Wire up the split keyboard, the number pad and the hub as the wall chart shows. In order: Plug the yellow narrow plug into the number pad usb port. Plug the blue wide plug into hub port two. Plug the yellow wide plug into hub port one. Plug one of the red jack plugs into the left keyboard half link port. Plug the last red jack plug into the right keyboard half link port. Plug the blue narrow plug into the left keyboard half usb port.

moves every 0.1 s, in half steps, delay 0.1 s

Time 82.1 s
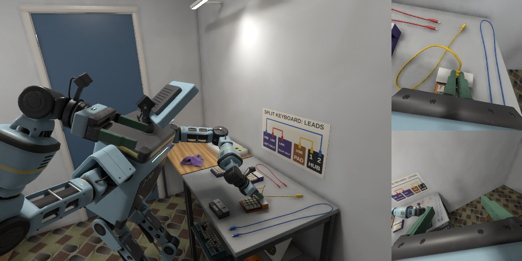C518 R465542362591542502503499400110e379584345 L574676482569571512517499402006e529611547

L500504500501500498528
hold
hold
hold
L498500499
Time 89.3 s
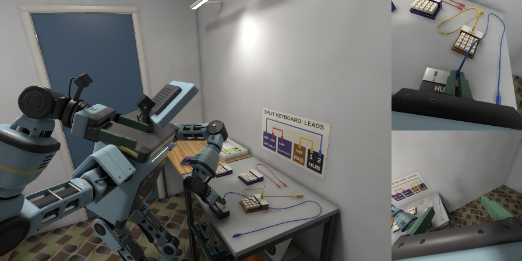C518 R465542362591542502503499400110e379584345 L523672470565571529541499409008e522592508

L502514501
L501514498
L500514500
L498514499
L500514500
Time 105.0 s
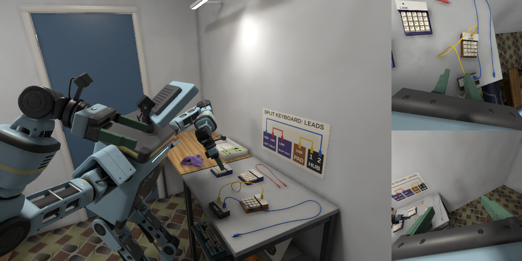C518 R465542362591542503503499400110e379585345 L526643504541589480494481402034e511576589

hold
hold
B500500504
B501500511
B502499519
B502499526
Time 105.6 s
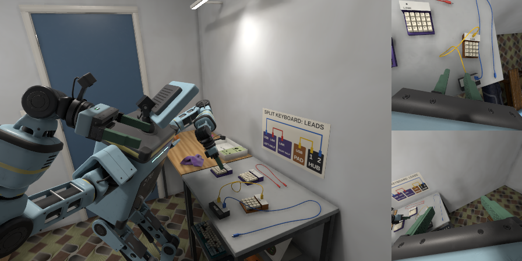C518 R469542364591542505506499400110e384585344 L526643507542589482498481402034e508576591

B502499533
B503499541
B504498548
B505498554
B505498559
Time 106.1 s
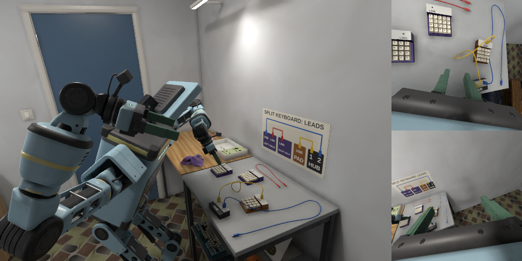C518 R489542373589542519522499402110e409585340 L523643524544589489513481403034e492576604

B506498565
B506498570
B506498574
B506498577
B507498580
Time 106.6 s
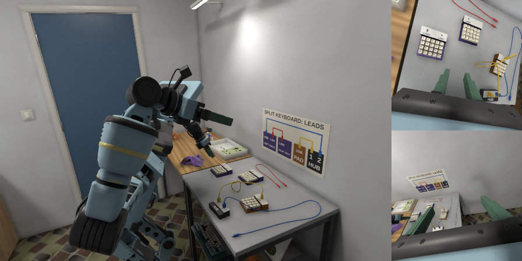C518 R519542396580542542547499412110e450584342 L512643550545589501538481410034e461576619

B507498582
B507498584
B507497585
B507497585
B507498583
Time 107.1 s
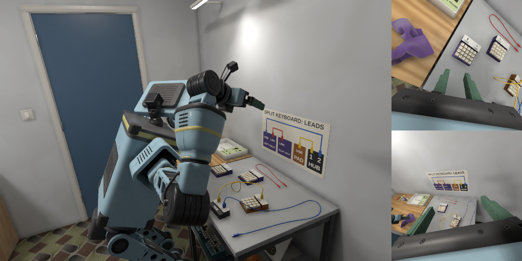C518 R545542431563542565572499430110e496584359 L491643576543589515564481426034e420576626

B507498582
B507498580
B506498578
B506498574
B506497570
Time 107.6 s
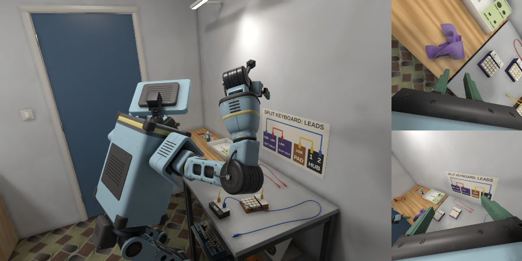C518 R559542471542542581589499454110e533584388 L465643593537589527583481448034e383576621

B506498565
B505498560
B504498554
B504498548
B503499541
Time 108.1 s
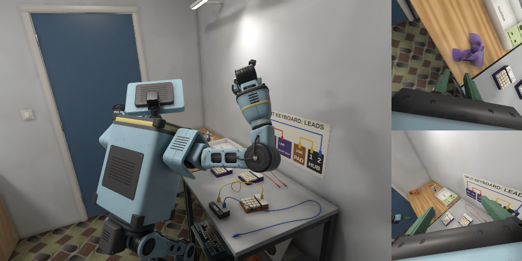C518 R561542499525542587596499473110e551584410 L445643600531589533592481465034e361576612

B503499534
B502499526
B502500519
B501500511
hold
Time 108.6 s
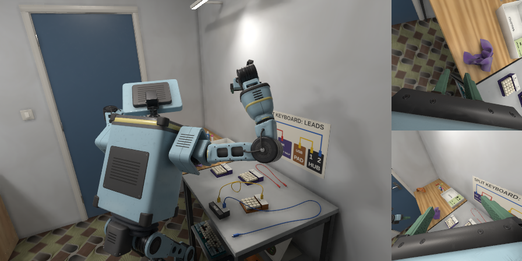C518 R560542514515542589599499483110e560585427 L433643602527589536595481475034e347576604

hold
hold
E492500
E474499
E448497
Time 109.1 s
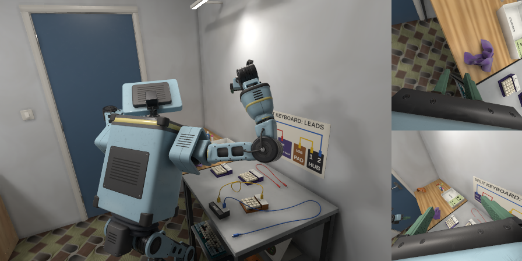C518 R560542514515542589599499483110e560585427 L433643602527589536595481475034e347576604

E419495
E391494
E367493
E348492
E335491
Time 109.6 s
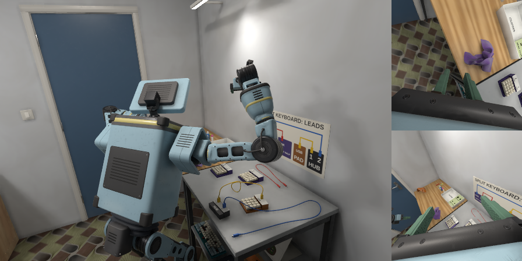C518 R560542514515542589599499483110e560585427 L433643602527589536595481475034e347576604

E329491
E330491
E337492
E350492
E370493
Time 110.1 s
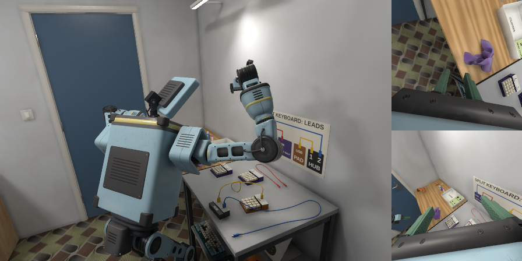C518 R560542514515542589599499483110e560585427 L433643602527589536595481475034e347576604

E394494
E423496
E454498
hold
hold
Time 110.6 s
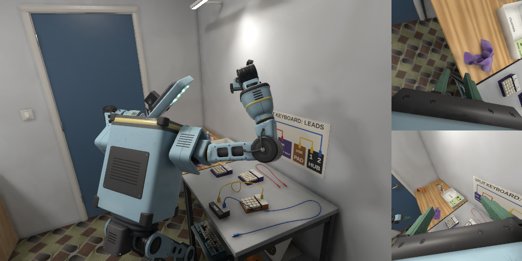C518 R560542514515542589599499483110e560585427 L433643602527589536595481475034e347576604

hold
hold
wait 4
R496498503502498502500
R491498505503496504500
R487496506505492505500
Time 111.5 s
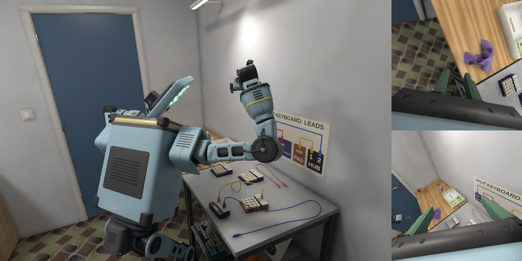C518 R559542515514541590599501485110e560585427 L433643602527589536595481475034e347576604

R483492509507490507500
R479490511509488509500
R474488512512486510500
R469486511512484512500e499506496
R465482511514482514500
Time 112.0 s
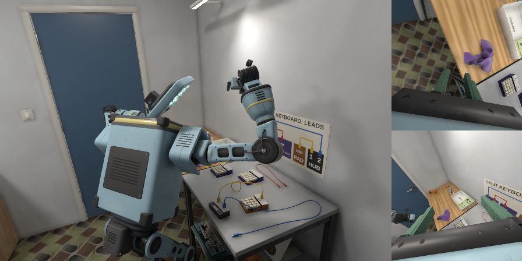C518 R554539517501535594600509495110e561586428 L433643602527589536595481476034e347576604

R461476510517480518500
R459474510517476522500
R459468508520476523500e502510500
R458462504522474527500
R455454499523474529500
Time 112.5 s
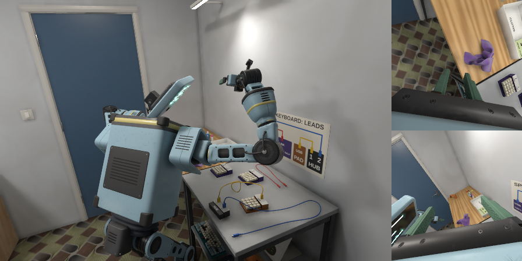C518 R543532520477517596595526518110e562588428 L433643602527589536595481476034e347576604

R459450496523472533500
R464446491524472537500e507514507
R470440486525472543500e507516507
R477434483525472545500e507512509
R487430480524472549500e508512513
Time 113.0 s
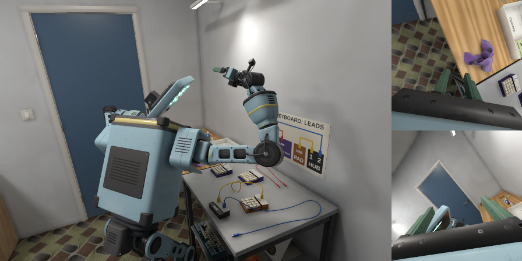C518 R533517518453484587573548548110e563591430 L433643602527589537595481475034e347576604

R501428478524472553500e508514515
R513430478523474557500e509514517
R527432480519474560500e509514517
R542436484516474564500e507512517
R557442489514476567500e507510519
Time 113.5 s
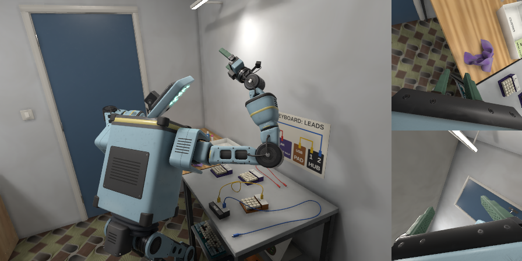C518 R536498512453443567528563573110e565594433 L433643602527589537595481475034e347576603

R571454499508478570500
R580464508505478572500
R588480521499478575500
R592498535493480576500e507508521
R594518549487482577500e510504523 Le500500498
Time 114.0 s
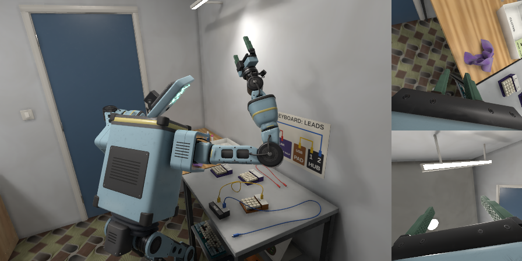C518 R556489514487420558470559575110e568596438 L433643602527589536595481476034e347576604

R588538564481484576500
R580558573475484577500
R567578583469484573500
R552598587462484570500e510496523
R533614588454484568500e505492521 Le502498500
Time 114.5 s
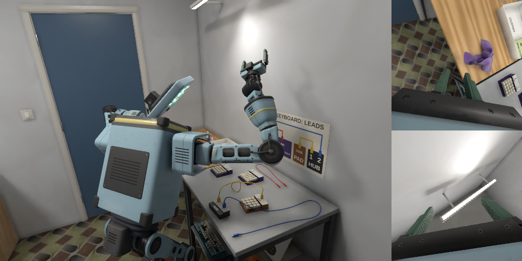C518 R577503533527440576425536555110e570597445 L433643602527589537595481475034e347576603

R512630583447486563500e508490523
R495646576442488557500e506492523 Le500502500
R479658564437488550500e508490523
R476668552431492539500e505490519 Le500502500
R481662537430496521500e502488516 Le500502500
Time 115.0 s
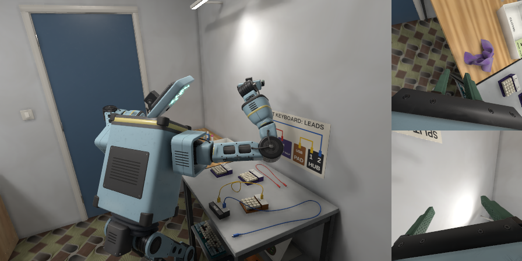C518 R576545555532511594406512530110e572595451 L433643602527589537595481475034e347576603

R491652524434496508500e502492516
R494642511438496503500e502492512 Le500500500
R494640499440496503500e500490510
R494632485440496503500e501492508 Le500502500
R492624473442494503500e499492508
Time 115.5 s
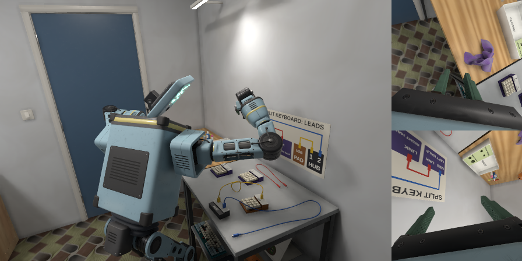C518 R574584558527562574404522517110e572593453 L433643602527589537595481476034e347576603

R490618463442492503500e499494508
R489608455444492502500e499490506
R488598447444492504500e499488506
R489588441446492504500e501494504
R489580437448492506500e499494508
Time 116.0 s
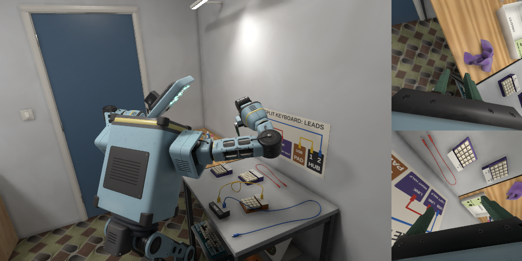C518 R572610547522589539403524499110e572591454 L433643602527589537595481475034e347576603

R488572433448492506500e500494502
R490560431451490507500e499492504
R490552431453490507500e499490504
R492544432455492507500e500494500
R492536436458492506500e500496502
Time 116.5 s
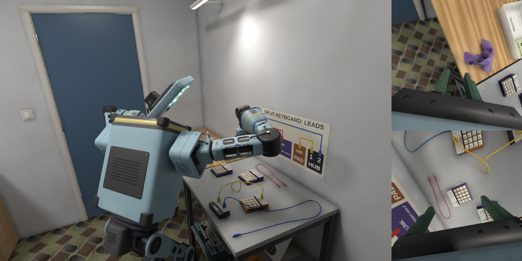C518 R569628529516599497403515482110e572589455 L433643602527589536595481475034e347576603

R498532444464492505500e500498498
R506528457472494502500e500496498
R511526466478494501500e500496498
R512524472482494499500e499494496
R512524472484494498500e498494500
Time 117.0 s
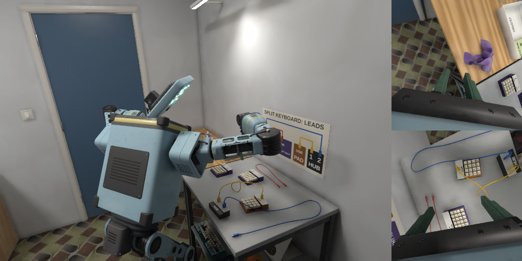C518 R570636516514595471404506473110e572588455 L433643602527589537595481475034e347576603

R512520474486494500500e498496500
R511518476488494500500e499500496
R509516478488494500500e500498498
R509514480488496500500e500496498
R508512483490498500500e500500500
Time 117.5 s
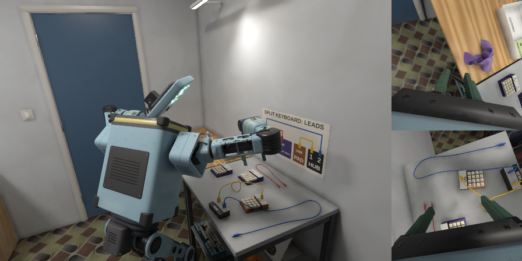C518 R573641509516590459406502467110e572587454 L433643602527589536595481476034e347576603

R506510485492496499500e499498496
R506510485494496499500e499500496
R504506489494498501500e500498498
R503506491e500500498
R501504496498500500500e500500498
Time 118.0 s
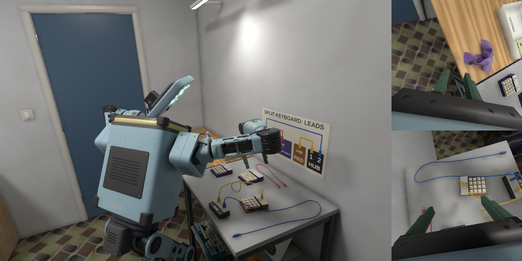C518 R575643505517587454406500465110e571587454 L433643602527589536595481476034e347576603

hold
hold
hold
R500500500498498500500
R502500500498500500460
R513504504500500500460
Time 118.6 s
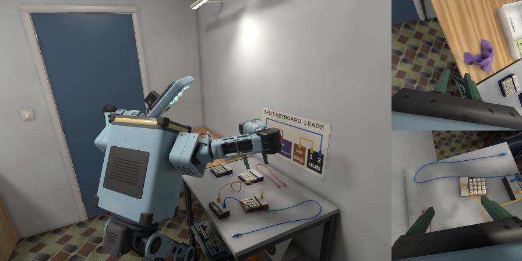C518 R575644505517587453407500465110e571587454 L433643602527589536595481475034e347576603

R526510510498502498460e504508512
R547518519496504499500
R567526528491506497500
R584532534487508496460
R592538537483510494460
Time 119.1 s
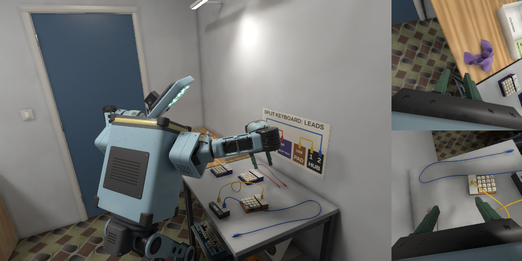C518 R587648510517584448405499468077e572587460 L433643602527589537595481475034e347576603

R592542537481512495464
R588550535481512493500
R573564527483510492500e488532607
R556576520485508492500
R534578511489504494500
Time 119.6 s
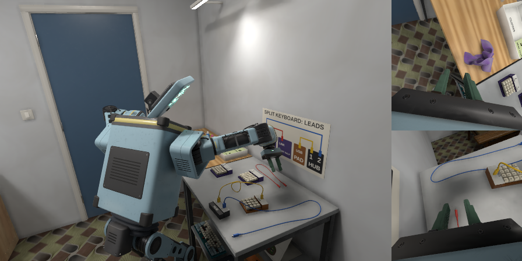C518 R608662519514573433402499479034e572591487 L433643602527589537595481476034e347576603

R515572504493502497500e491562534
R504552499e496544513
R500534498
R500514500
R500506500
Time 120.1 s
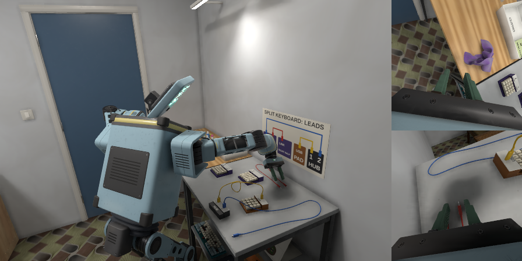C518 R611677519514570430402500480034e569604497 L433643602527589537595481475034e347576603

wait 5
R500500502
hold
hold
hold
R498510500500500500484
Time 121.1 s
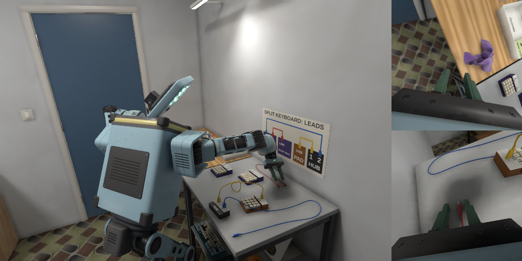C518 R611677520514570430402500480034e569604498 L433643602527589536595481476034e347576603

R498520500500498500500
R498528500
R498532500
R498532500
R500526500
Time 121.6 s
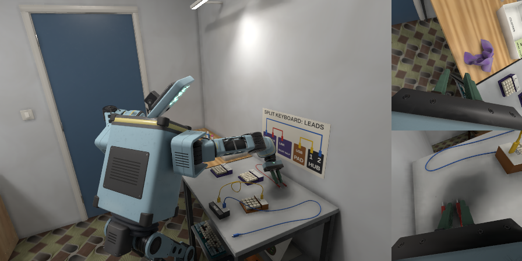C518 R611682520514570430402500480018e569607499 L433643602527589536595481475034e347576603

R502518500
R500512500
hold
hold
R500504500500498500482
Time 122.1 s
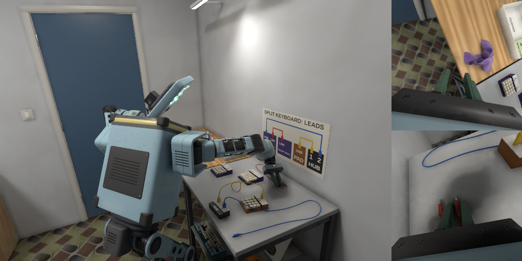C518 R611686520514570430402500480018e568610500 L433643602527589537595481475034e347576603

hold
hold
R498504498
hold
hold
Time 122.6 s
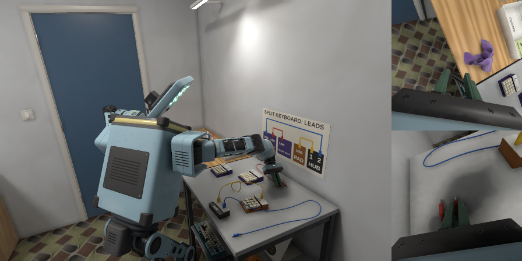C518 R611686520515570430402500479009e568610500 L433643602527589536595481476034e347576603

hold
hold
hold
hold
hold
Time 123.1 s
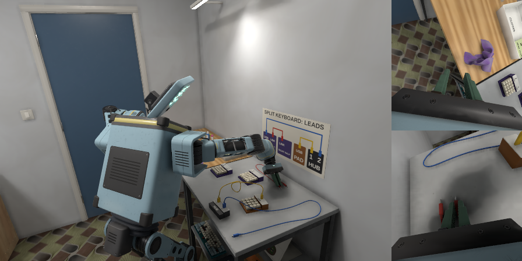C518 R611686520515570430402500479009e568610500 L433643602527589536595481475034e347576603

hold
hold
hold
hold
hold
hold
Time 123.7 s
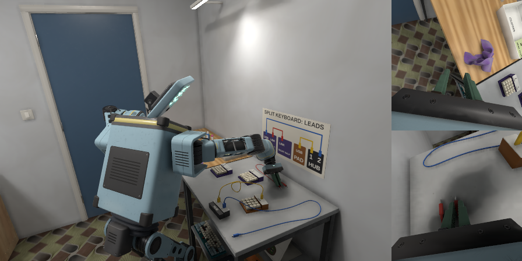C518 R611686520515570430402500479009e568610500 L433643602527589536595481475034e347576603

R498488498
R498468498502502500500
R498434502505504493500e514452472
R495410507510506486500e516434461
R480398517520512473500e516424445
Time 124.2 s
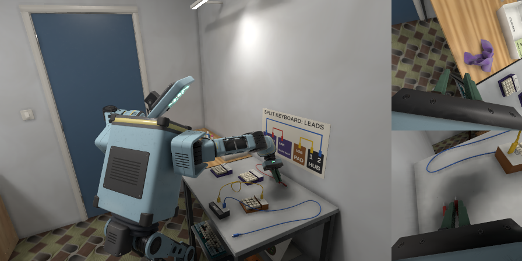C518 R611677520517571432402504480009e570605497 L434643602527589536595481475034e347576603

R462402532531518461500e511428442
R441424549539524452500
R424452562547530450500
R417474565551532452500
R417486567556532455500
